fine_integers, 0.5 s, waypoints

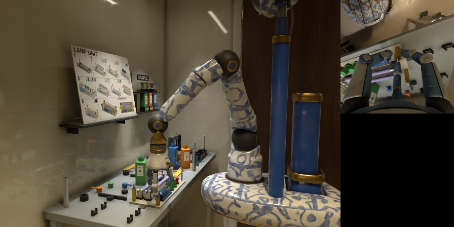R 345 254 60, 1 -3 -100, 77 64 -1, 26, tips 0 -21 147, 18 11 147, -18 10 146. Base. Camera -36 1140 430, 35 -93 -8, -94 -35 0
34534,25404,6031,13212,28275,-295,2571,0,-2125,14690,1792,1070,14669,-1783,1000,14626,0,0,0

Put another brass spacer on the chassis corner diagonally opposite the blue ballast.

34658,22245,13031,10882,29350,44,2548,0,-2123,14594,1793,1035,14670,-1833,1073,14625,4,4,0
